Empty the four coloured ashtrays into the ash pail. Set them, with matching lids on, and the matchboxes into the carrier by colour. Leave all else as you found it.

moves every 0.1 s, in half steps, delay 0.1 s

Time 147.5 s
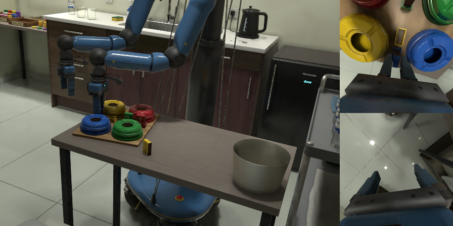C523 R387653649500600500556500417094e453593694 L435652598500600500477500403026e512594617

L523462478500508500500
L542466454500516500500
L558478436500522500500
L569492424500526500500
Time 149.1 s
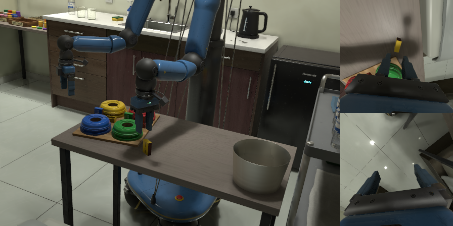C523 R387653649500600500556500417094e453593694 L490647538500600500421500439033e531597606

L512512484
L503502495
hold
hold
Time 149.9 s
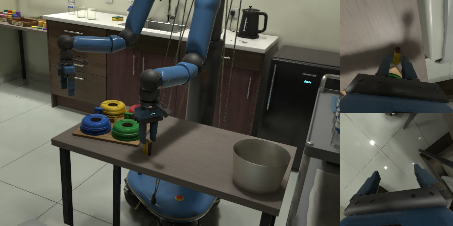C523 R387653649500600500556500417094e453593694 L491656536500600500419500441033e531597605

L500520500
hold
L500500500
hold
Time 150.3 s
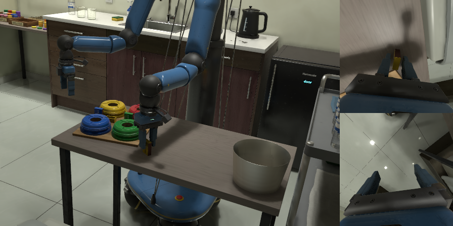C523 R387653649500600500556500417094e453593694 L491659536500600500419500441020e531597605

hold
hold
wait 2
L500488500
L499474502
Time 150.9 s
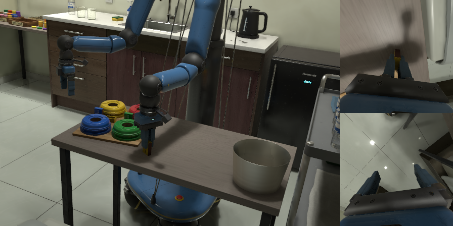C523 R387653649500600500556500417094e453593694 L491658536500600500419500441015e531597605

L494454510500492500500
L487438520500484500500
L469436541500480500500
L454444563500476500500
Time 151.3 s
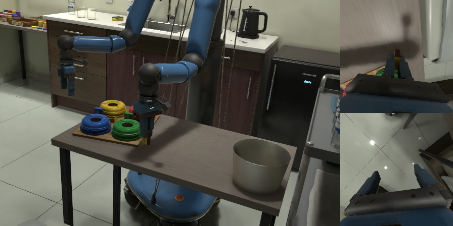C523 R387653649500600500556500417094e453593694 L487646541500600500425499433015e531597607

L446460578502474500500
L439474584502474500500
L437486584500474500500
L438494586500474500500
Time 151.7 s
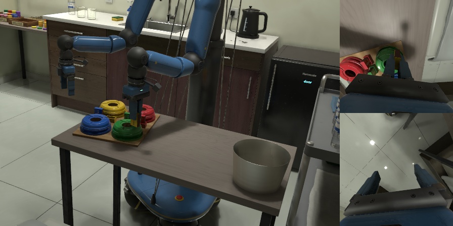C523 R387653649500600500556500417094e453593694 L474639559500600499440499420015e531598613

L438498586502474500500
L438502586502474501500
L436506587500474502500
L438512586500474500500
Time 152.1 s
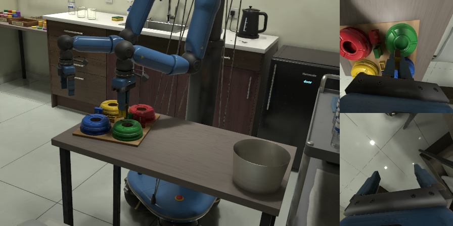C523 R387653649500600500556500417094e453593694 L460640578500600499458499409015e528598617

L439522584502476500500
L443532577502476501500
L460538554500480502500
L478536528500486502500
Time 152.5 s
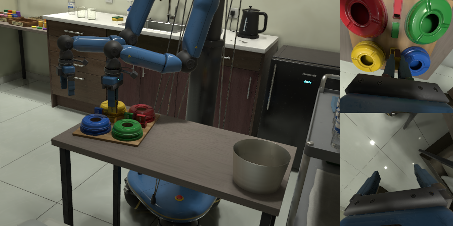C523 R387653649500600500556500417094e453593694 L449646594501600499474499403015e524598619

L490522511
hold
hold
hold
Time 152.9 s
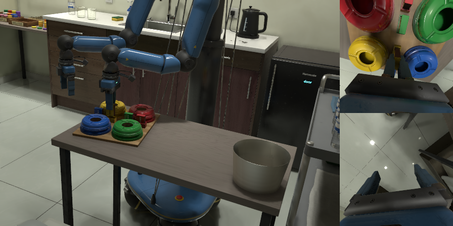C523 R387653649500600500556500417094e453593694 L448649595500600500477500403015e524597619

L500502500
L502506500
L502510500
L500510500
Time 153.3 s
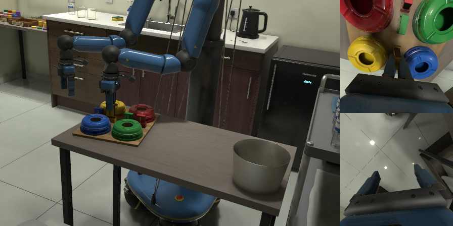C523 R387653649500600500556500417094e453593694 L448650595500600500477500403015e524598619

L500510500
L500510500
L500510500
L500510500
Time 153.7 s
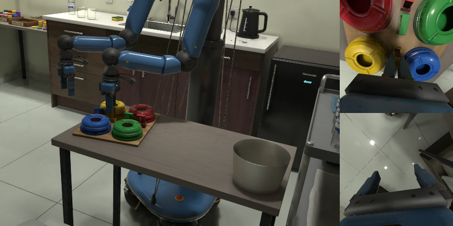C523 R387653649500600500556500417094e453593694 L448652595500600500477500403015e524598619

L500510500
L500510500
L500510500
L500510500
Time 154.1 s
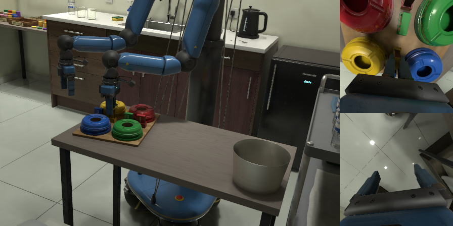C523 R387653649500600500556500417094e453593694 L448655595500600500477500403015e524598619

L500508500500500500511
L500504500
hold
hold
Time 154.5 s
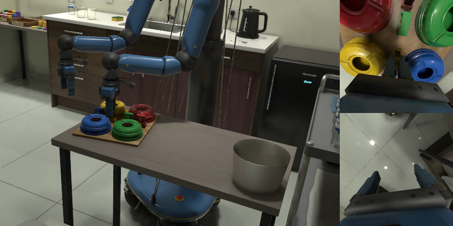C523 R387653649500600500556500417094e453593694 L448656595500600500477500403015e524598619

hold
hold
hold
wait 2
L500492500
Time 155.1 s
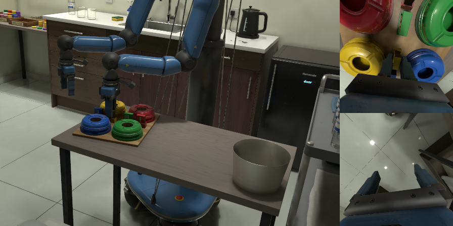C523 R387653649500600500556500417094e453593694 L448656595500600500477500403026e524598619

L500482500
L500470500
L502462501500500502540
L500454500499500511540
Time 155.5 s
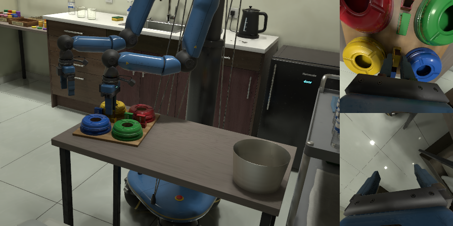C523 R387653649500600500556500417094e453593694 L448651595499600500477500403026e525598619

L502446501495500520540
L520438505492500525540
L540436512491500523540
L563454521496500509528
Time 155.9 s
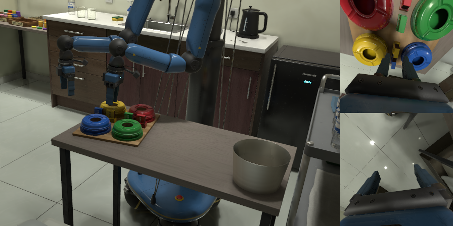C523 R387653649500600500556500417094e453593694 L451639596484599495477492403050e536599623

L581478527501500496500
L585498526506500482500
L578508523508500475500
L556512517507500478500
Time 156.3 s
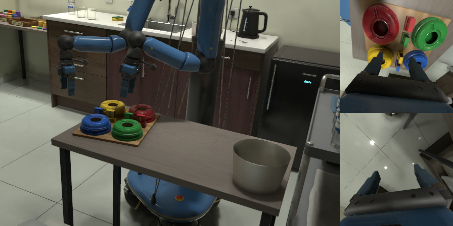C523 R387653649500600500556500417094e453593694 L468634602490599497477495403071e547600626

L532514510506500484500
L514510505504500491500
hold
hold
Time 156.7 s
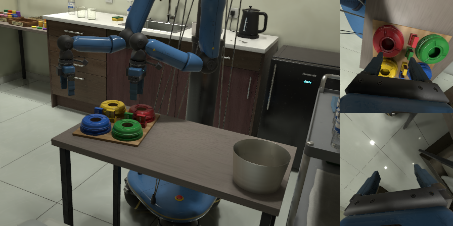C523 R387653649500600500556500417094e453593694 L474637603500600500477500403071e548600626

hold
hold
hold
hold
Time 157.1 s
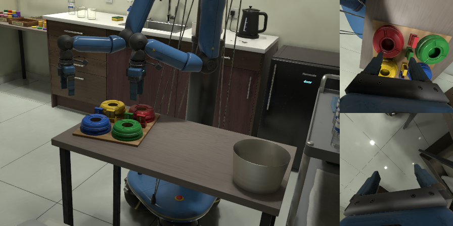C523 R387653649500600500556500417094e453593694 L474637603500600500477500403071e547600626

hold
hold
hold
hold
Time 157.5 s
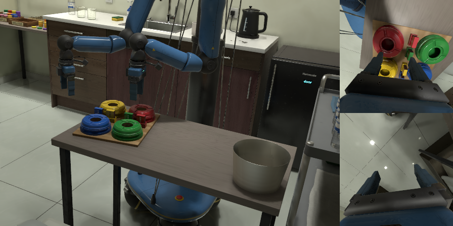C523 R387653649500600500556500417094e453593694 L474637603500600500477500403071e547600626

done
